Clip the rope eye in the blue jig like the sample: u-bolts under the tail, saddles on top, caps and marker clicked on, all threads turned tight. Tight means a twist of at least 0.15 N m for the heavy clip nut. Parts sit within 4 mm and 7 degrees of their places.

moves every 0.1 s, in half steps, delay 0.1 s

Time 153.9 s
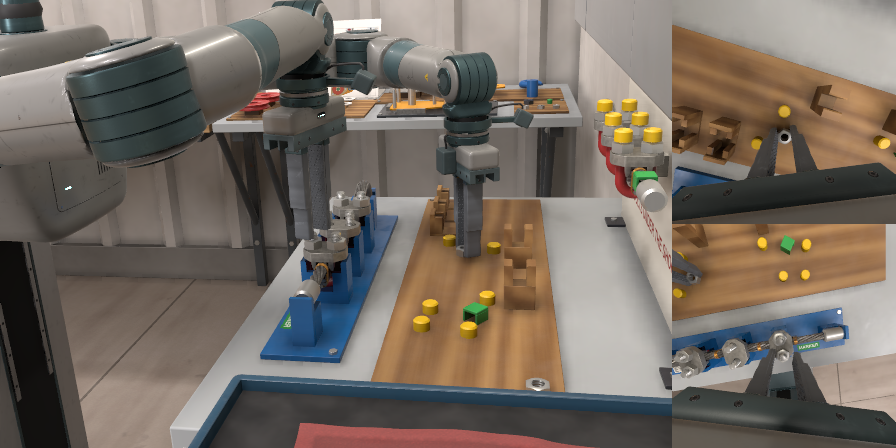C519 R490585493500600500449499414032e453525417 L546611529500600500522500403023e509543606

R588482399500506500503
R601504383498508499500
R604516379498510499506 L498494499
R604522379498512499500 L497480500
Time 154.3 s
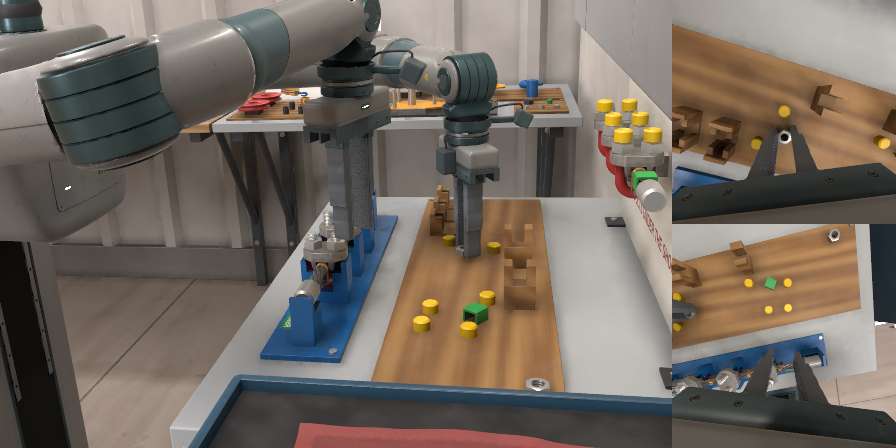C519 R506583474499600500445500417038e449527412 L546611529500600500522500403023e509543606

R604524379498512499500 L494462501
R606526380498512499500 L480432496
R606526380498512496500e522514521 L459408490500502500500
R606528380498510496500 L426398480500508500500
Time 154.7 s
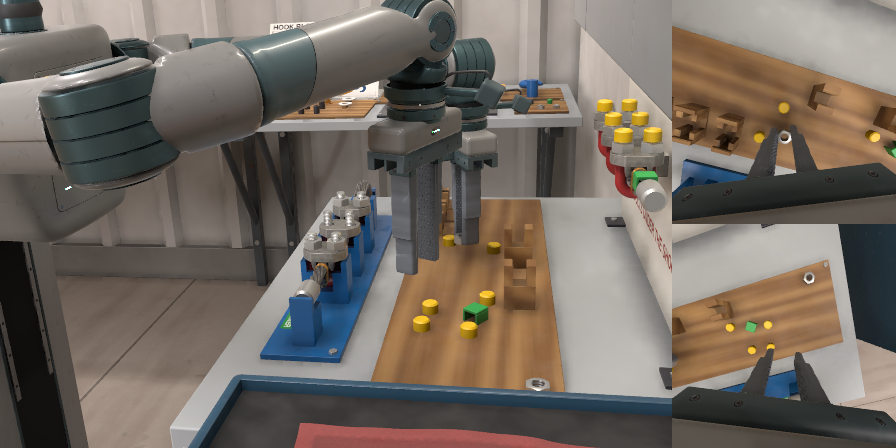C519 R524588453498600501439500421038e450530413 L543602529500600500522500402023e509538607

R605530381498510496503 L395402474500514500500e496442499
R597542388497508497500 L370418466500518500500
R587556403497506497500 L359432464500518503500
R563562430497504497500 L359446464500516503500
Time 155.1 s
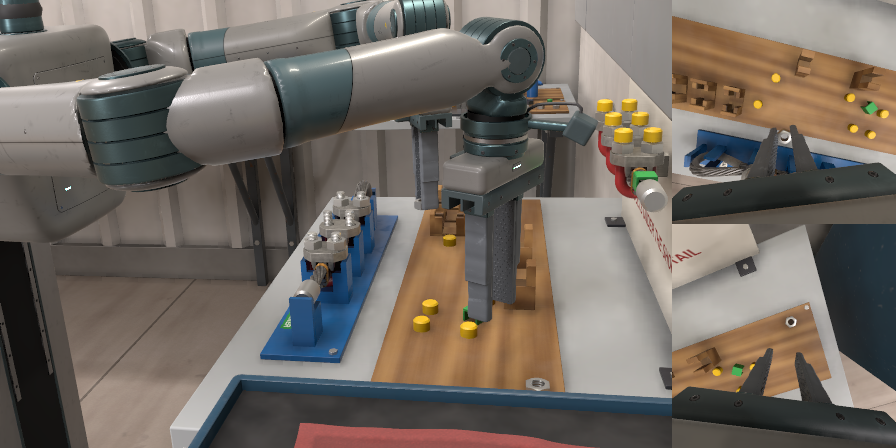C519 R541595434499600501435500424041e457533421 L524587523501600500513500401023e508529607

R537562458 L364456467500514503500
R515546481 L389476471500510503500
R504530495 L418492480500508503500
L452508489500504503500
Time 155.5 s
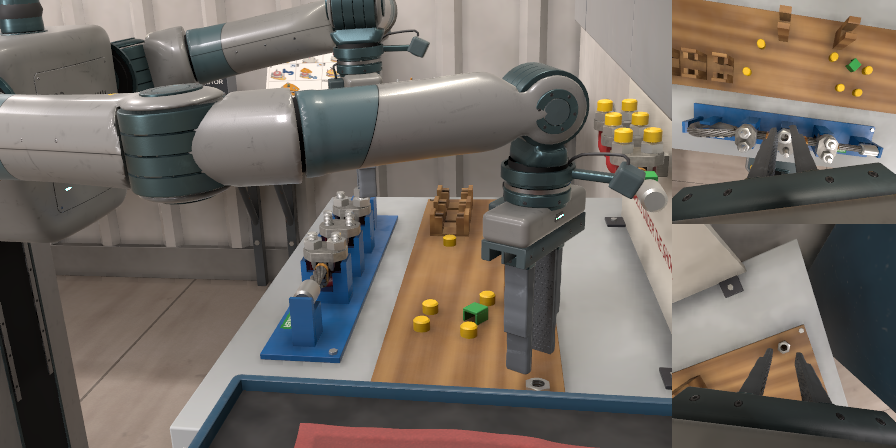C519 R546603428499600500434500425041e461538425 L504582518501600500506500400023e508525602

L478512495
hold
hold
hold
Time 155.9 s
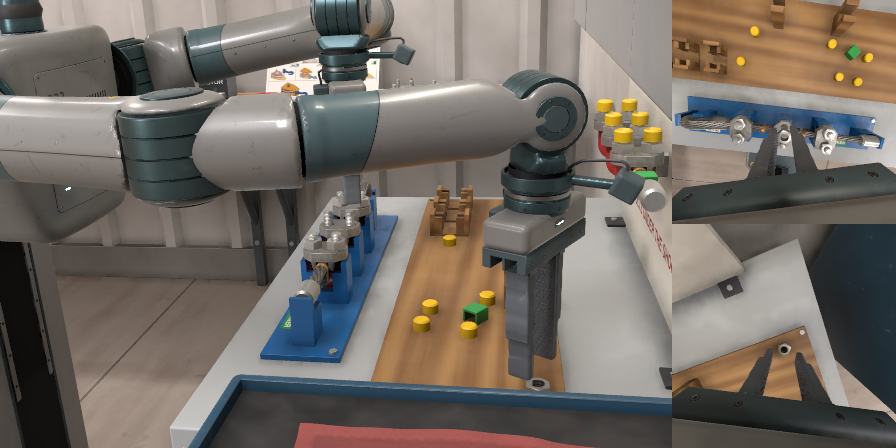C519 R546604428500600500434500424041e461538425 L501584518500600500506500400023e508526602

hold
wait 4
R499516502 L499508504
R500532500 L500516503
R500540500500498500500 L500524503
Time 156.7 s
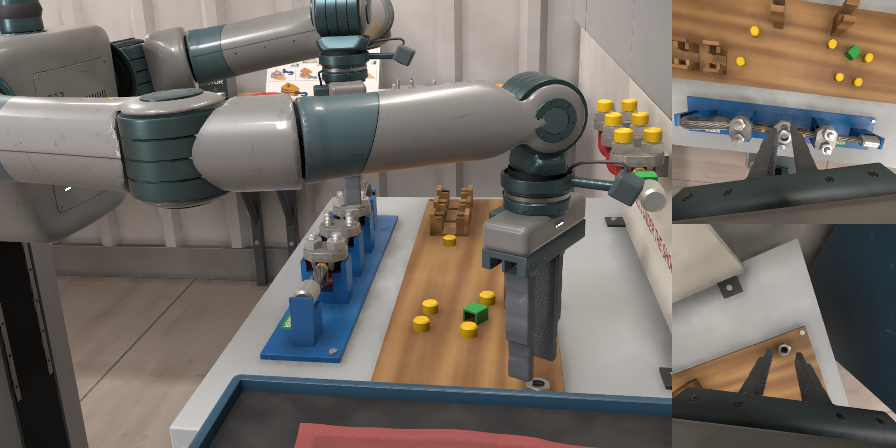C519 R546607428500600500434500424041e461540425 L502585518500600500506500400023e508527602

R499532502 L499524502
R499518502 L497526503
R496508502500500500460 L497524503
R496500502
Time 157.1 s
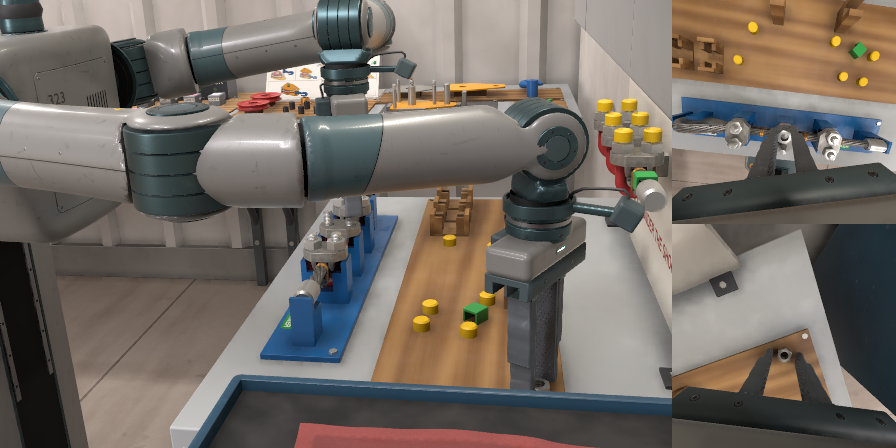C519 R547611428500600500435500424039e461542425 L502590518500600500506500400023e508530602

L499506502
hold
L497502503500506500500
L497502500501536498500
